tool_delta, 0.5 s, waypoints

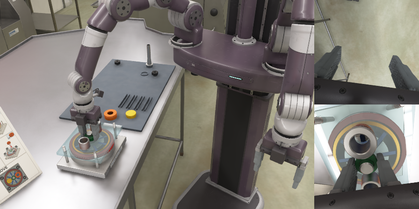R -270 726 878, -1 100 0, 96 0 -28, 39. L 299 637 588, 0 100 0, 79 0 -61, 94. Base. Camera 1630, -2 56 83, 100 3 0

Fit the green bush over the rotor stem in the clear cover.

R500500504500500483490 L500499500 B500500500
